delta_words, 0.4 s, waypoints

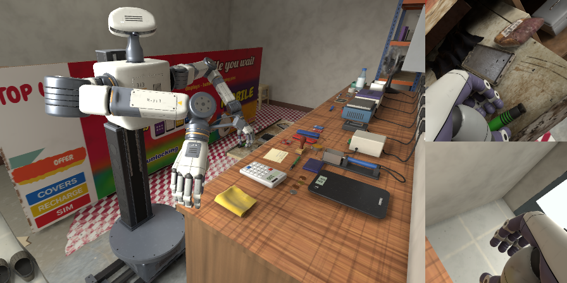R -28 379 482, 1 100 -3, -19 -3 -98, 39, tips 15 20 124, 21 74 125, 4 74 125, -12 75 121, -28 77 109. L 197 605 1259, 1 100 0, -69 0 72, 27, tips 15 -26 124, 21 -68 125, 4 -69 125, -12 -69 122, -28 -71 109. Base. Camera 622, 1 43 90, 100 -2 0

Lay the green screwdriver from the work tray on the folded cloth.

R left 16 up 3 near 15 tipaway 2 ccw 2 tipleft 1 open 1t500500500i500500500m500500500r500500500l500500500 L right 0 tipaway 0 open 1t500501501i500501500m500500500r500500500l500500500 B500500500
